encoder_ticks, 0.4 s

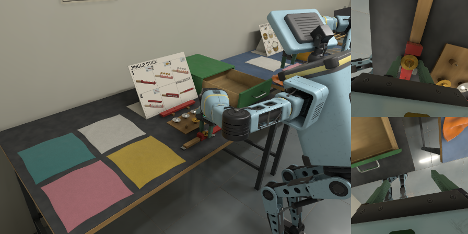R joints 14 131 35 122 128 -79 47, 394 -285 229, 0 0 -100, 0 -100 0, 110. L joints 124 88 -100 124 86 -84 -51, 383 429 22, 1 0 -100, 100 5 1, 43. Torso joints 336. Base. Camera -328 1261 749, 64 -57 -51, -65 -76 3
2207,3536,2445,3440,3510,1154,2586,110,3460,3050,915,3457,3024,1096,1469,43,336,0,0,2048

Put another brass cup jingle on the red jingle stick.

2207,3536,2445,3440,3510,1154,2586,110,3462,3050,918,3456,3026,1093,1467,58,336,0,0,2048
